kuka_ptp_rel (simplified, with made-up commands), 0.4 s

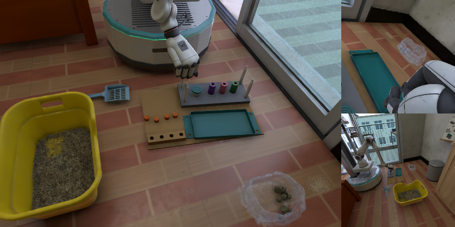R joints 4 43 129 -32 -39 20, 536 65 189, 2 4 -100, 87 49 4, 0, tips 50 93 145, 29 59 90, 8 57 91, -13 52 86, -31 53 79. Torso joints 24. Base. Camera 1289 -137 895, -61 11 -78, 14 99 4

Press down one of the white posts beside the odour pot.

PTP_REL {A1 -7.07, A2 4.78, A3 2.37, A4 24.02, A5 -4.58, A6 -18.39}
SET_ring({ring_x -1.0, ring_y 2.2, ring_z -2.3})
SET_little({little_x -1.0, little_y -0.7, little_z -0.8})
